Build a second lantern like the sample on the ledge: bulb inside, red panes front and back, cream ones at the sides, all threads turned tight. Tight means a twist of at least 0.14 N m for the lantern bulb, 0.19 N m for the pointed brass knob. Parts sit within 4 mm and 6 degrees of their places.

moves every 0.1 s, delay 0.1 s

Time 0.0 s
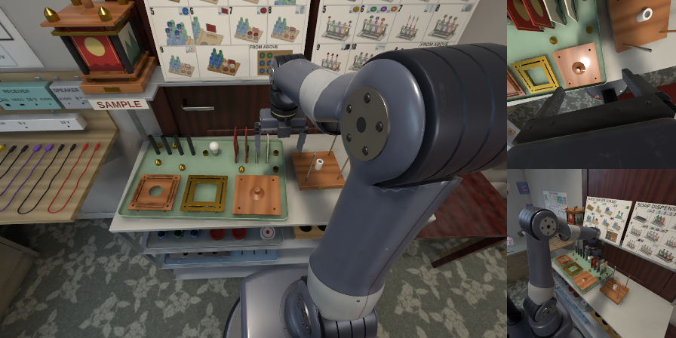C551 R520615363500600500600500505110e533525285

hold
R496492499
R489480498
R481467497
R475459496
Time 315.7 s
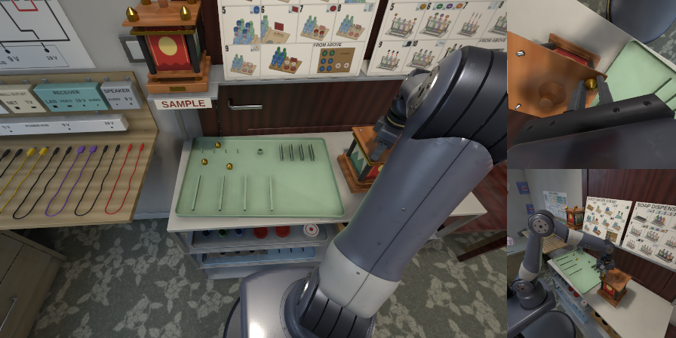C551 R597625364500600500428499430023e558531298

R500499499500532500500
hold
hold
hold
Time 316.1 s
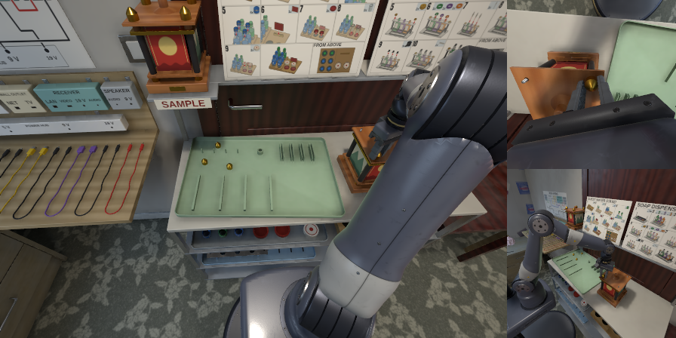C551 R597625364500600500408500460024e557531298

R500500500500501500510
hold
hold
hold
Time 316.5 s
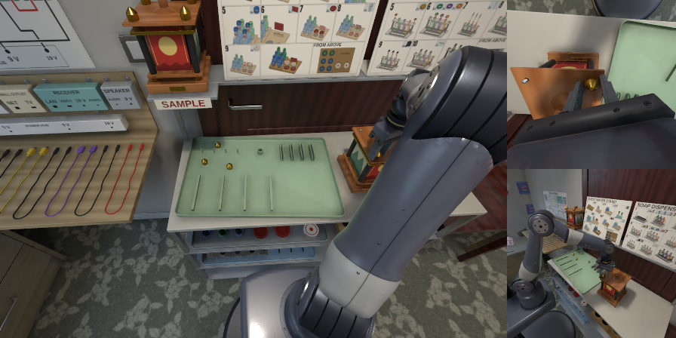C551 R598625364500600500408500461034e558531298

hold
R500499499
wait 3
R500500499500478500503
R500500499500456500500
R500500500500447500500
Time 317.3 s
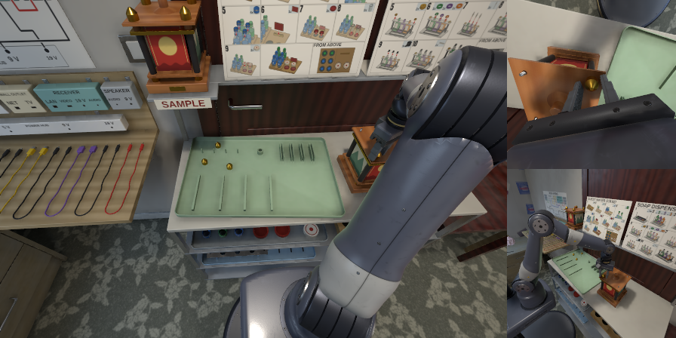C551 R598625364500600500425500434037e558531298

R500499500500447500500
R500499499500446500500
R500498499500450500500
R500488499500470500500
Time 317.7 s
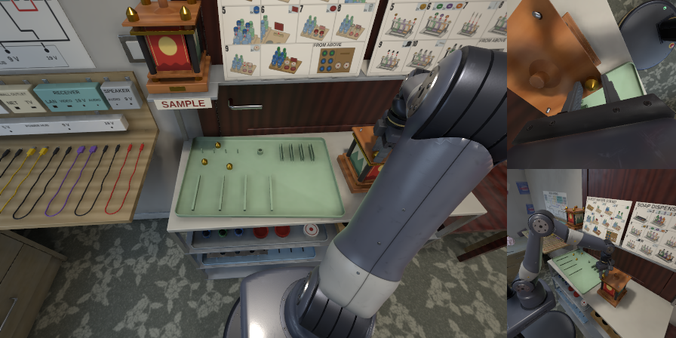C551 R598625364500600500493500400037e557531298

R497479500500488500500
R485484501500492500500
R472496502500489500500
R462508503500486500500
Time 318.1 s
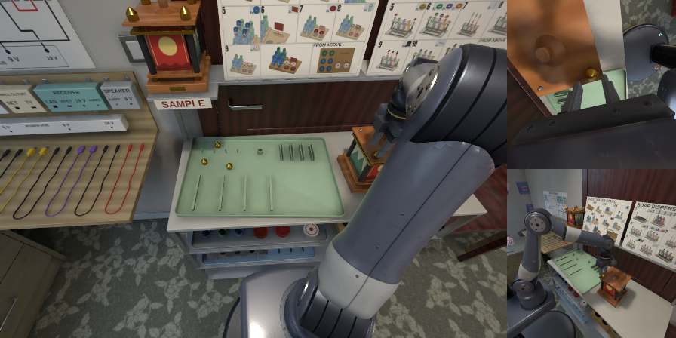C551 R592619365500600500511500401037e554529296

R457515504500483500500
R456518504500482500500
R455518504500482500500
R456517504500483500500
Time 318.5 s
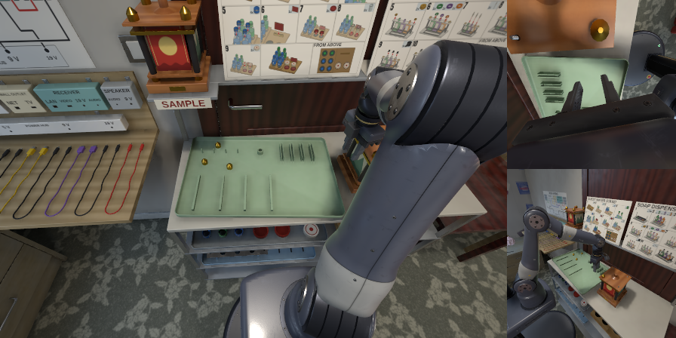C551 R573627367501600500537499407037e548529296

R456517504500483501500
R456518504500482501500
R456518504500482501500
R456518504500482500500
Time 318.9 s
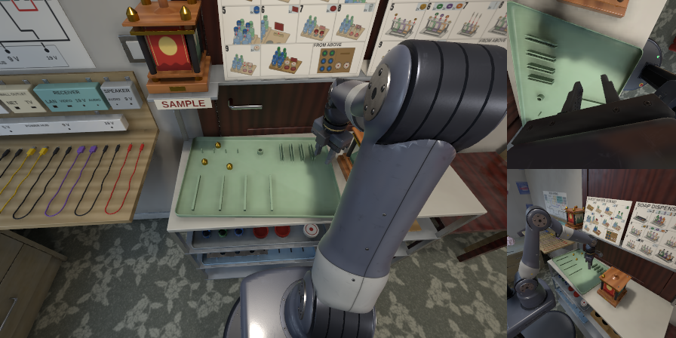C551 R554635369501600499560499420037e542529300

R456518504500482500500
R456518504500482501500
R457517504501483501500
R456518504501482501500
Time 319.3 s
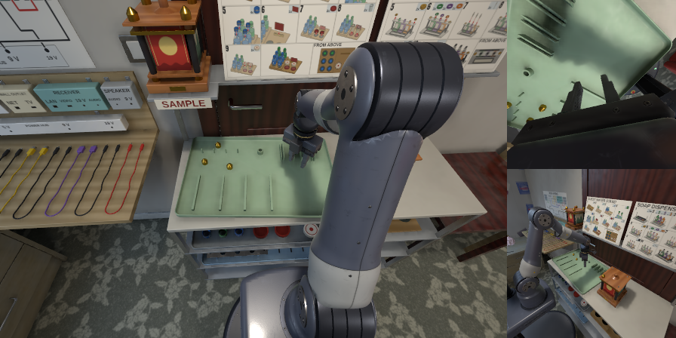C551 R534643371501600500579499439037e536532305

R456518504500482501500
R456517504500483500500
R456517504500483500500
R457517504500482501500
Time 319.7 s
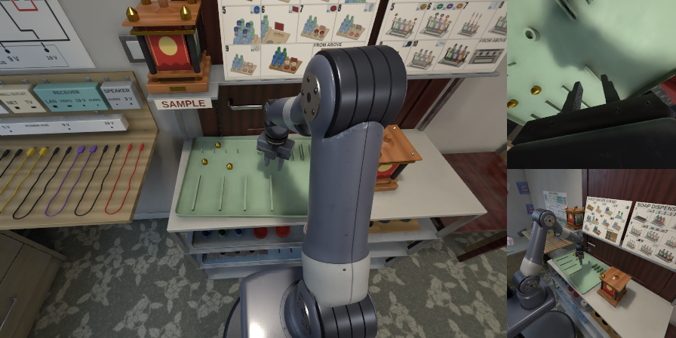C551 R515650373501600500592499462037e527536311

R456518504500482501500
R457517504500482501500
R456517504500482501500
R457517504501483501500
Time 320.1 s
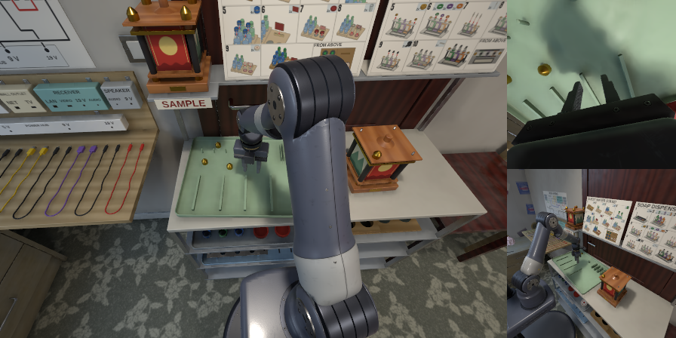C551 R496658376501600499599499489037e517542317

R458517504501483500500
R466514503500486500500
R475510502500490501500
R487504501500495501500
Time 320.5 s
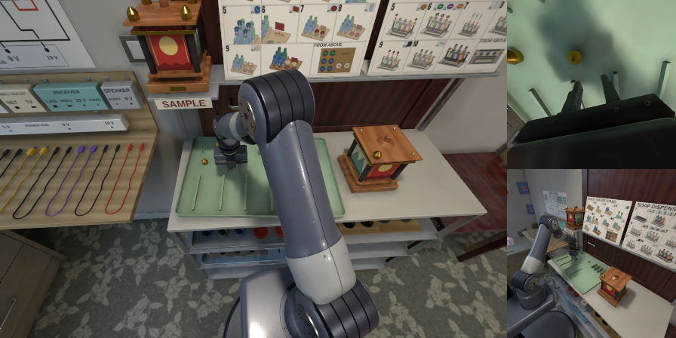C551 R481665378501600500600499510037e508549321

hold
hold
hold
hold
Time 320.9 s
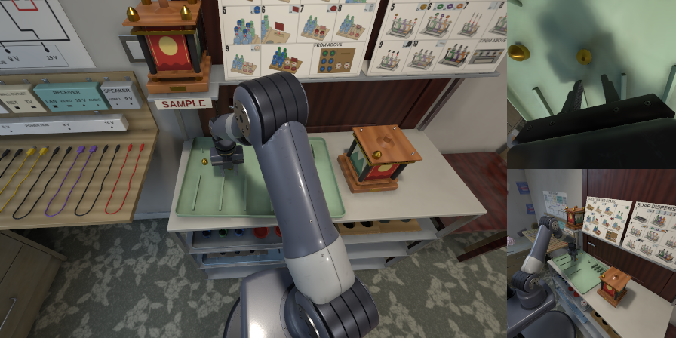C551 R480665378500600500599500511037e507549322

hold
R502498499
hold
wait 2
R501502508
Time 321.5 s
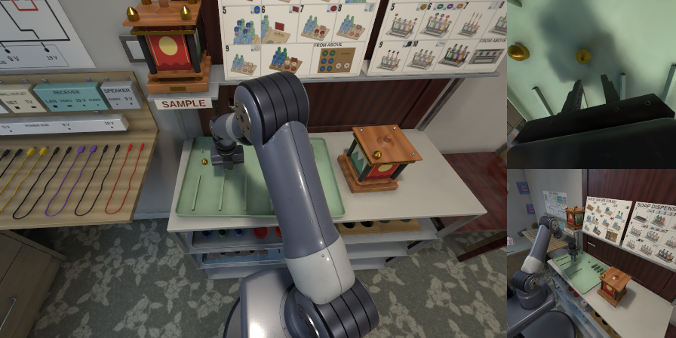C551 R480665378500600500599500511037e508549321

R500505517501499500500
R500506522
R499506521
R499505517
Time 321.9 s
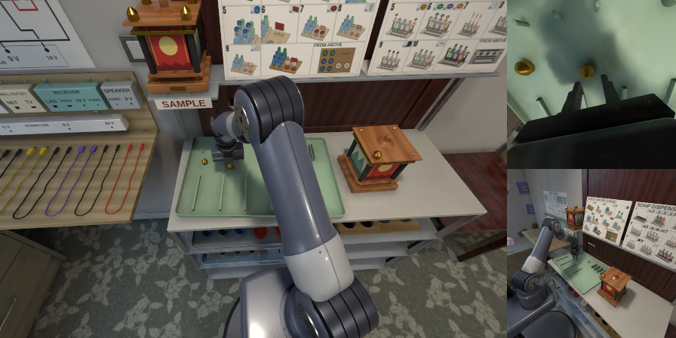C551 R480667386500600500599499512037e507555327

R499503512
R500501506
hold
R501499500
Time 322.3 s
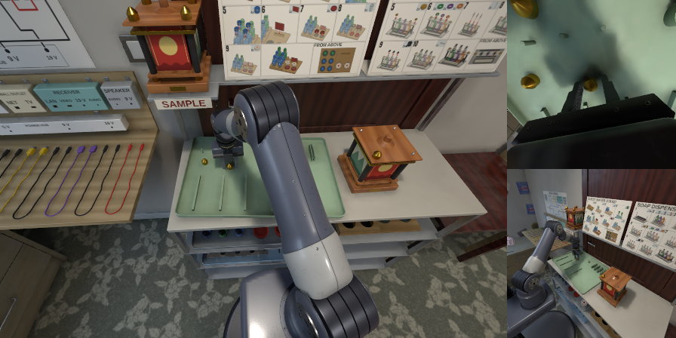C551 R479669390500600500599499512037e506557329

hold
R501499499500500501463
hold
R501499499500500500500
hold
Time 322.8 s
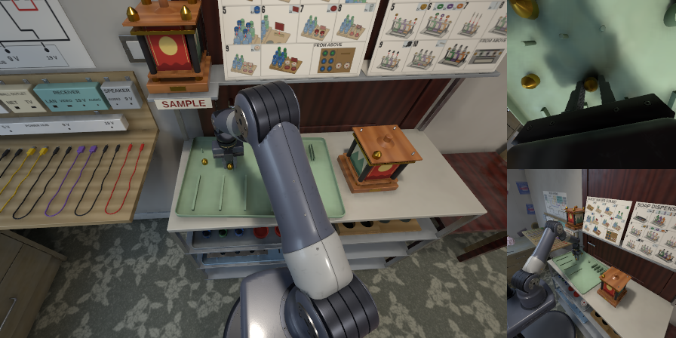C551 R479669390500600500599500512024e507557329

hold
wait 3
R507496491
R513493483
R520489478500498500500
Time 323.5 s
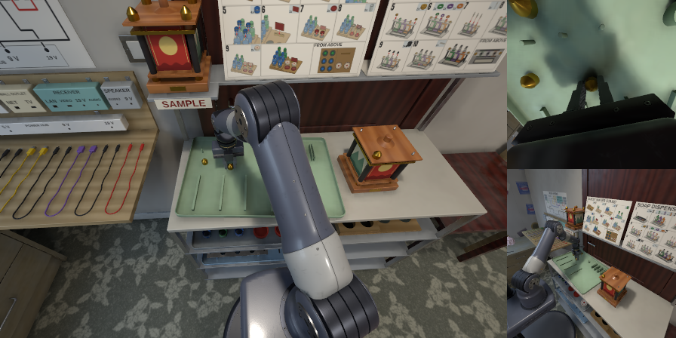C551 R481668387500600500599500512024e508554326

R525486479500496500500
R534480484500491500500
R542474489500487500500
R546472493500484500500
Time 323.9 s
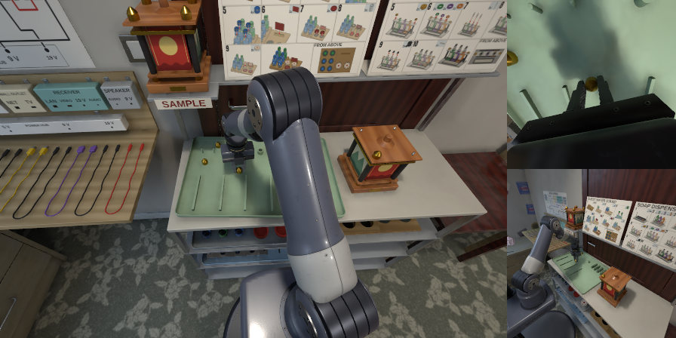C551 R493661380500600501598500521024e517544319

R548471495500482500500
R548471495500482499500
R548471495500482499500
R548471495499482499500
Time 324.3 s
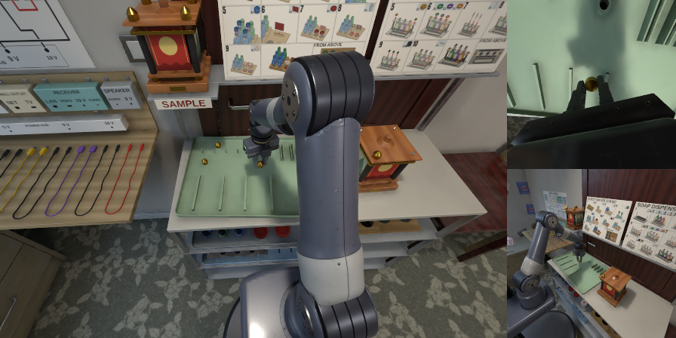C551 R513649377499600501589500546024e528536311

R548471496499482499500
R548471495500482500500
R548471495500482500500
R547471495500483499500
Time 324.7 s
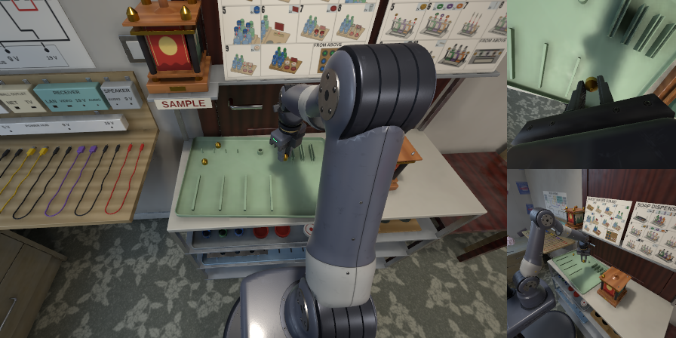C551 R534636375499600500573501568024e537531303

R547471496500482499500
R548471496500482499500
R548472496500482499500
R549475495500482500500
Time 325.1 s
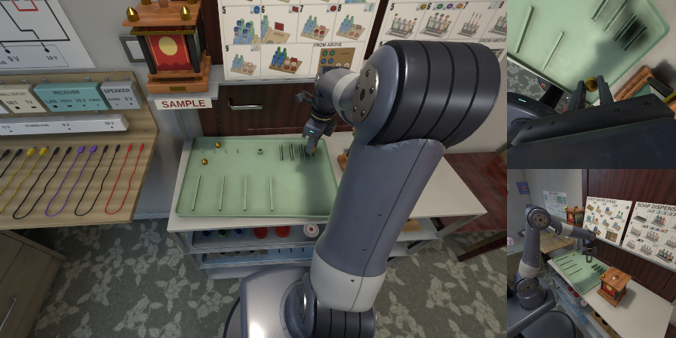C551 R554624373499600500552500585024e543528297

R550479495500481500500
R551484496500481499500
R551488496500481499500
R550494495500481499500
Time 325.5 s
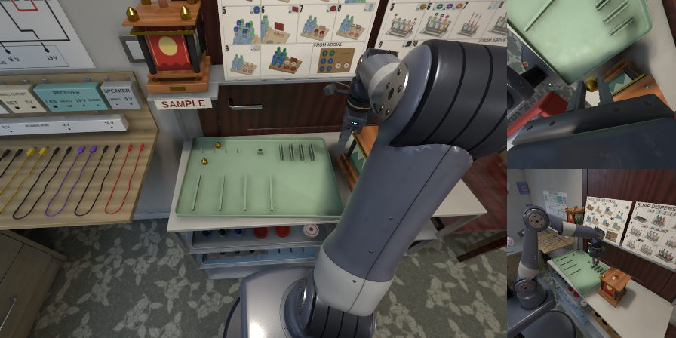C551 R576616371499600500527500596024e550529296

R550498495500480499500
R550502496500481500500
R551502496500481500500
R551502495500481499500
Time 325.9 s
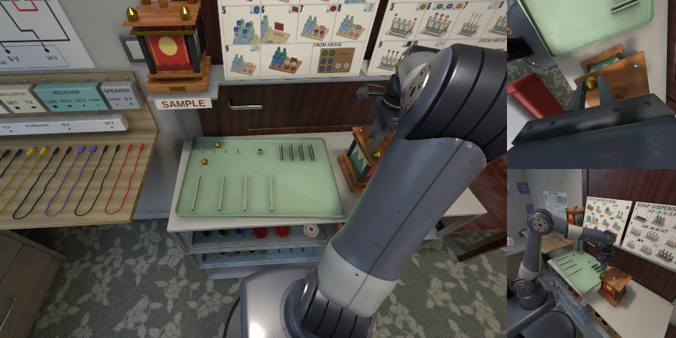C551 R597615369499600500498500600024e559532300

R550502495500481499500
R550503495500481499500
R548504495500481499500
R536507496500486500500
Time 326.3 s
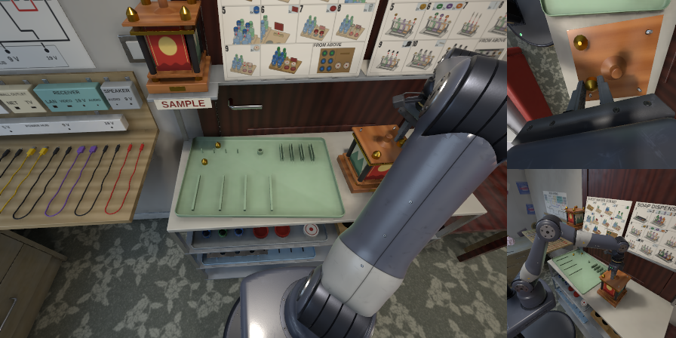C551 R619617367499600500470500595024e569538304

R522510498501491500500
R510508499
R503502499500499499500
hold
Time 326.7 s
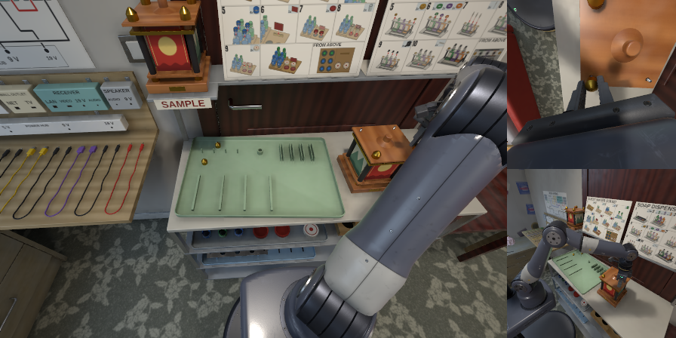C551 R628620366499600500459499591024e573541305

hold
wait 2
R498500500
hold
R498499499
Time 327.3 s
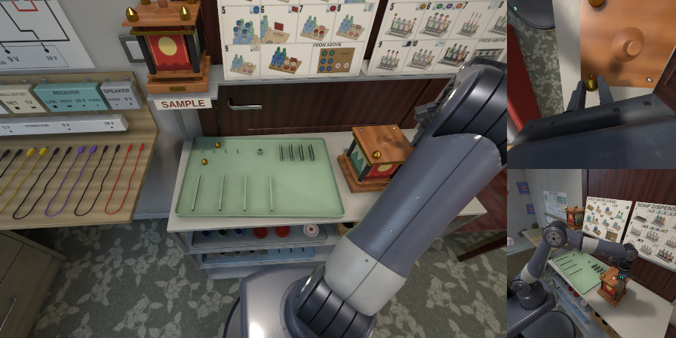C551 R628620366500600500459500591024e573540305

R499499499
hold
hold
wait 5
R499503499
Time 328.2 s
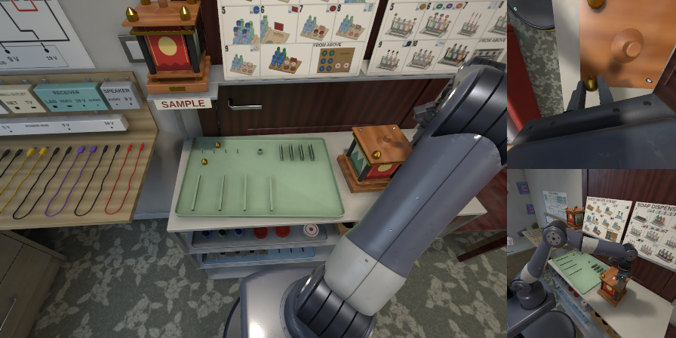C551 R627620366500600500459500591024e573540305

R498507498
R498508499
R499506499
hold
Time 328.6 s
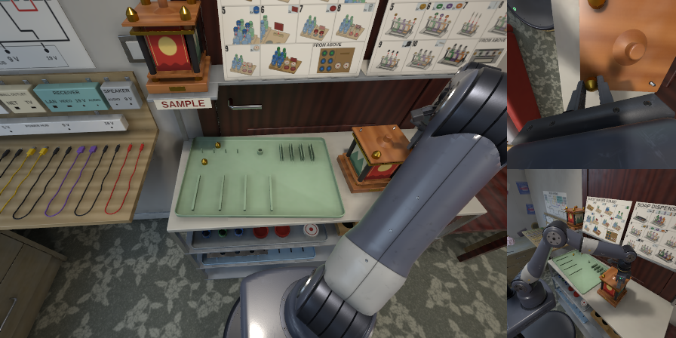C551 R627624366500600500459500591024e573541306

R500500499
hold
hold
R500501500
R500502500501503500500
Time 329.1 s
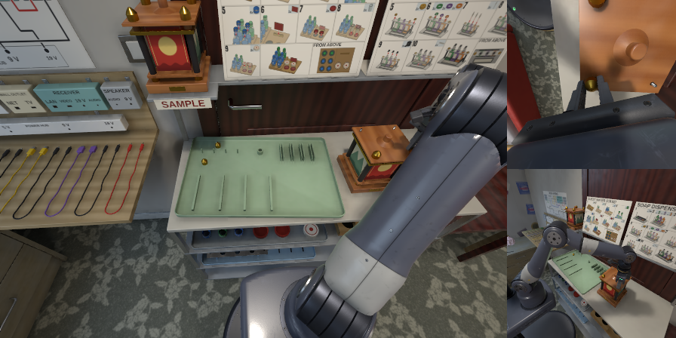C551 R627624366500600500459500591024e573541306

R500501500501522500500
R501500500500543500500
R501500500500552500500
R501500500500553500500
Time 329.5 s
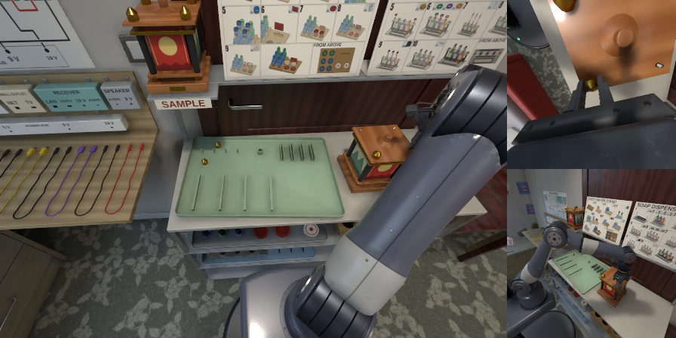C551 R627624366500600500510500600024e573541306

R501500500500554500500
R501500499500554500500
R501500499500554500500
R501500499500554500500
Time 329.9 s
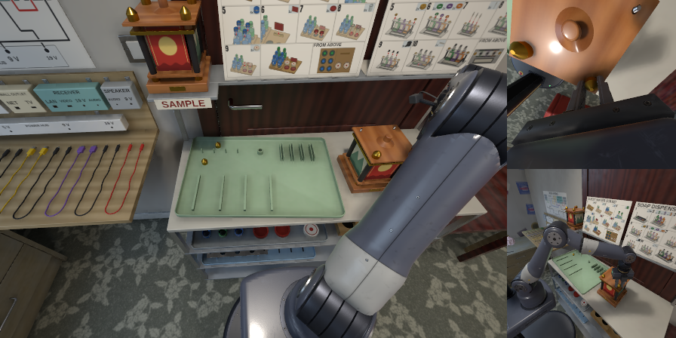C551 R627624366500600500579500562024e573541306

R500500499500554500500
R500500499500554500500
R500500499500553500500
R500500499500554500500
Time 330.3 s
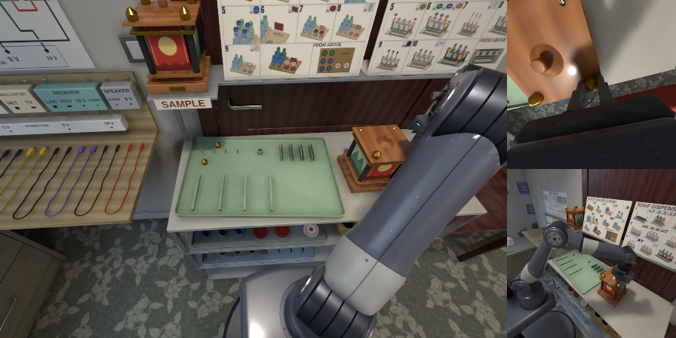C551 R627624367500600500599500486024e573541306

R500500499500554501500
R500500499500554501500
R499500499500554500500
R499500499501554500500
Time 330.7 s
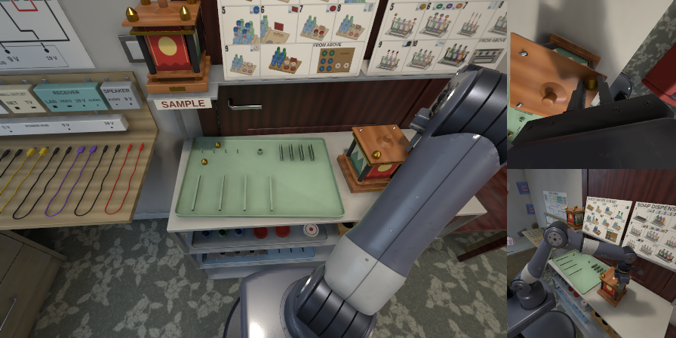C551 R627624366500600500558500419024e573541306

R499500499501554500500
R499500499500553501500
R499500499500554501500
R499500500500554500500
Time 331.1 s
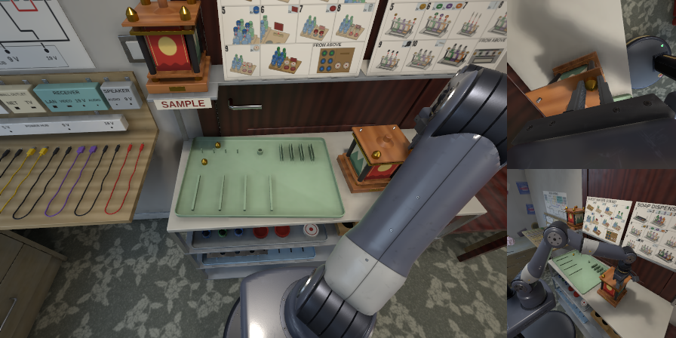C551 R628624366500600500482500402024e573541306

R499500500500554500500
R499500500501554500500
R499500500501553500500
R499500500500553500500
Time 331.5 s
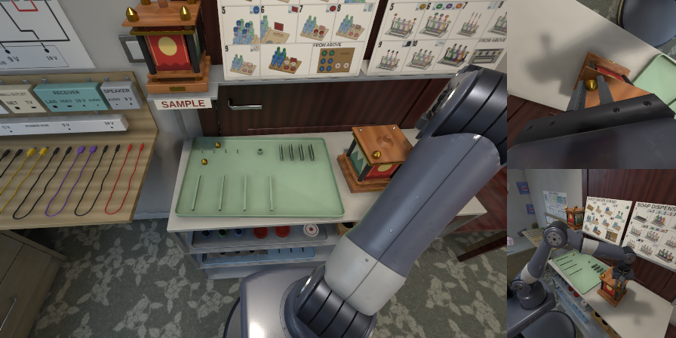C551 R627624366500600500416500445024e573541306

R499500501500554500500
R499500501501554500500
R499500501501554500500
R500500501501551500500
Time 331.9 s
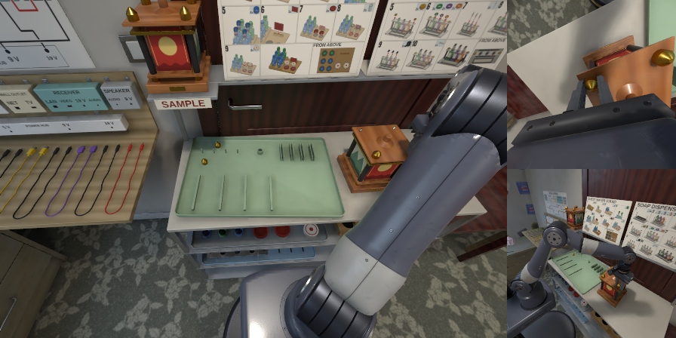C551 R627624366500600500403500523024e573541306

R500500501501531500500
R500500501501511500500
hold
hold
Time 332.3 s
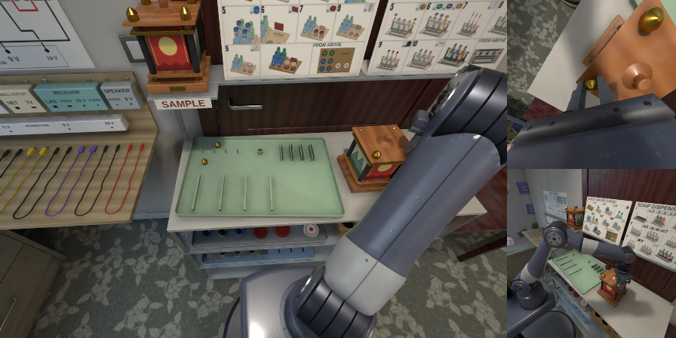C551 R627624366500600500413500549024e573541306

R500500501500499500510
R500500501500499500507
hold
hold
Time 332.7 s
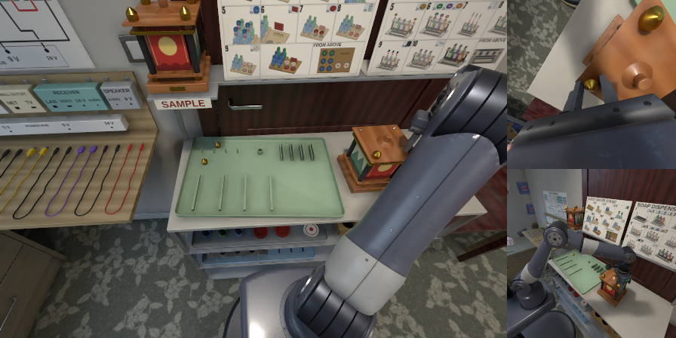C551 R627625366500600500413500549031e573541306

R500499499501496500500
R500500499501478500500
R500500499500459500500
R500499499500449500500
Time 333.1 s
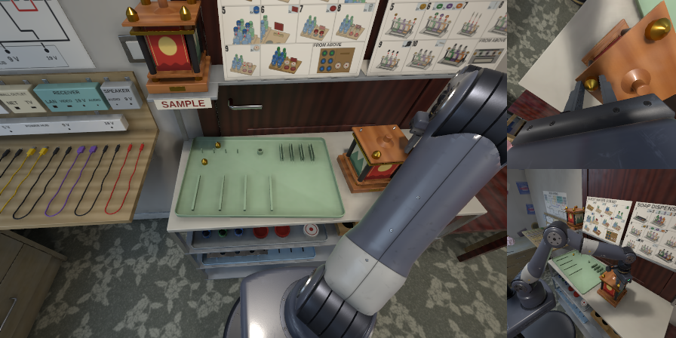C551 R627625366500600500402500519031e573541306

R499499499500447500500
R499499499500447499500
R500499500500447499500
R500499500500447500500
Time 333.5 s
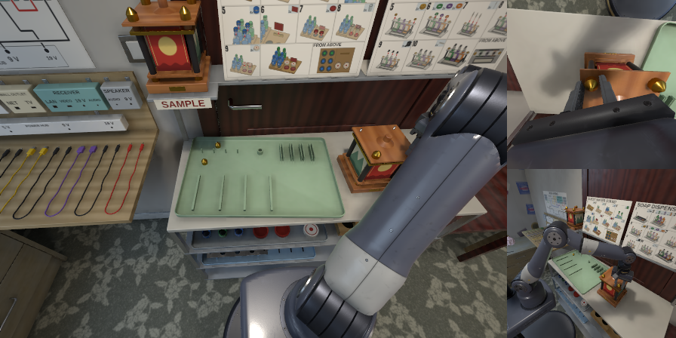C551 R627624366500600500418500443031e573541306

R500500499500447500500
R499500499500447500500
R499499499500447500500
R500499500500447500500
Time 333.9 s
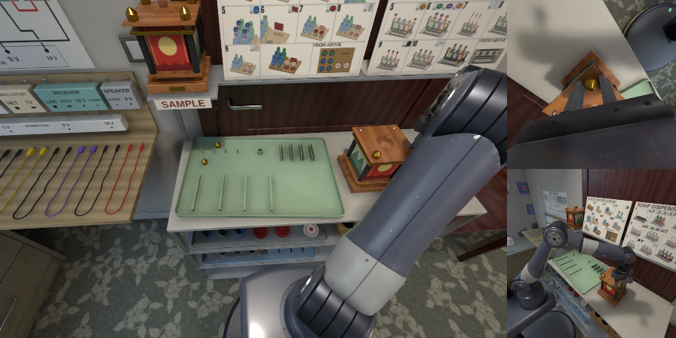C551 R627625366500600500483500402031e573541306

R500499499500447500500
R500499499500448500500
R499499499500448500500
R499500500500447499500
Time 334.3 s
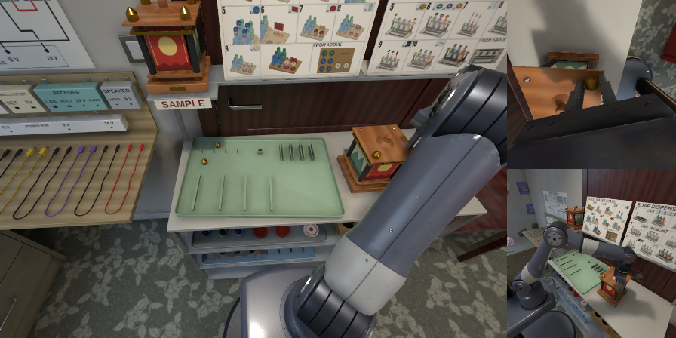C551 R627624366499600500558500419031e573541306

R500500500500447499500
R500499499500447500500
R500499499500447500500
R499499499500447500500
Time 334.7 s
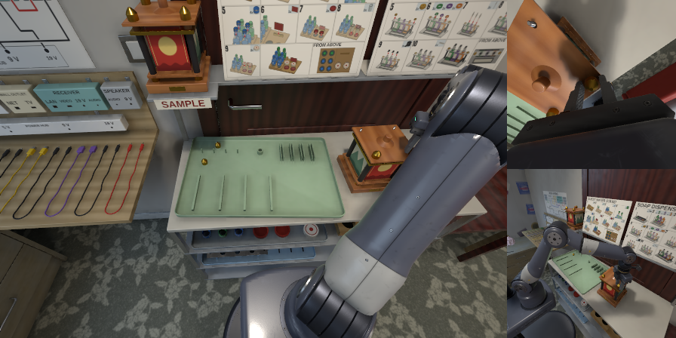C551 R627624366500600500599500484031e573541306

R499499499500447500500
R500499500500447500500
R500499500500448499500
R500500499500447499500
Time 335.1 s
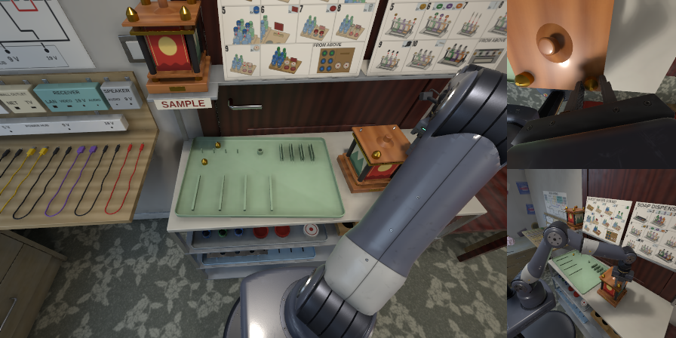C551 R627624366500600500581500559031e573541306

R499499499500447500500
R499499499500448500500
R500499499500447500500
R500499499500447500500
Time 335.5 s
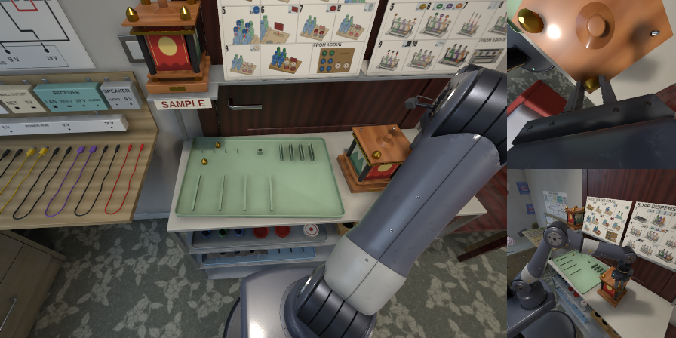C551 R627624366500600500514500599031e573541306

R500500500501451500500
R499500500501469500500
hold
R500499499500498499500
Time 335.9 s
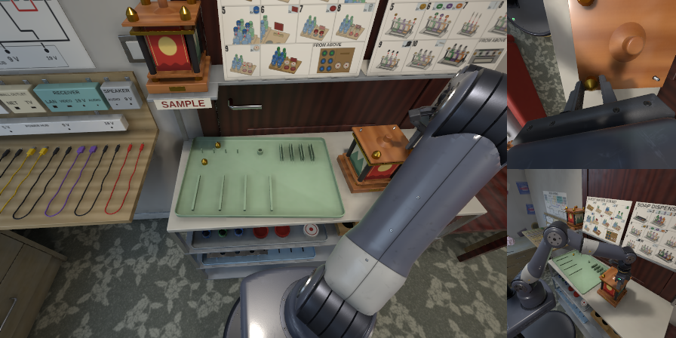C551 R627624366499600500468499595031e573541306

R500499499
hold
R499500500500501500487
hold
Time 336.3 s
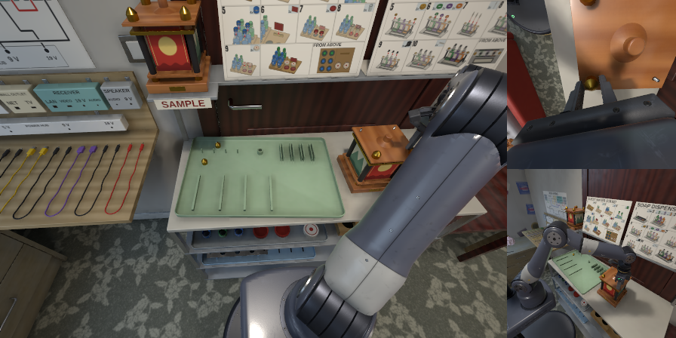C551 R627624366500600500467500595026e573541306

R500499499
hold
R500499500500503500500
R500499500500522500493
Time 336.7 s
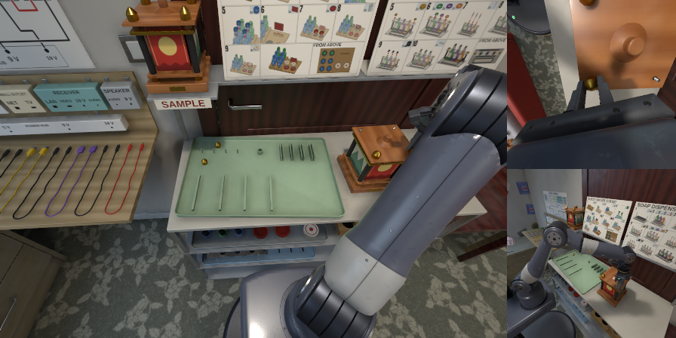C551 R627624366500600500469500595024e573541306

R500499500500542500504
R500499500500551500500
R499499500500553501500
R499499500500553501500
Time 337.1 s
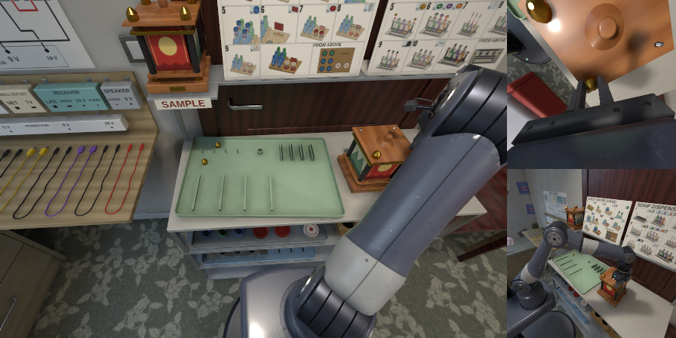C551 R627624366500600500537500593024e573541306

R500499500500553500500
R500499500500553500500
R500499500500553500500
R500499500500553500500
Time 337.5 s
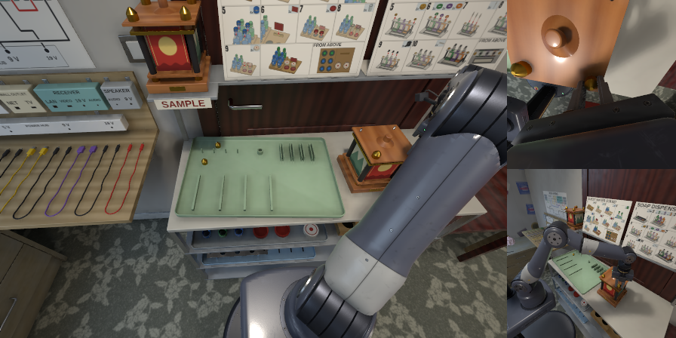C551 R627624366500600500592500538024e573541306

R500499500501553500500
R500499500501553500500
R500499500500552500500
R500499500500553500500
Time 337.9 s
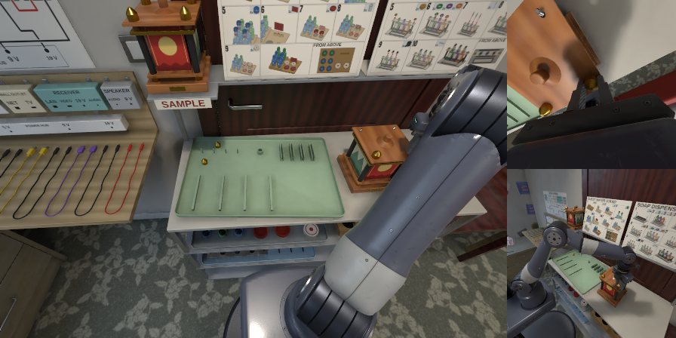C551 R627624366500600500592500461024e573541306

R500499500501553500500
R500499500501553500500
R500499500500553501500
R500499500500553501500
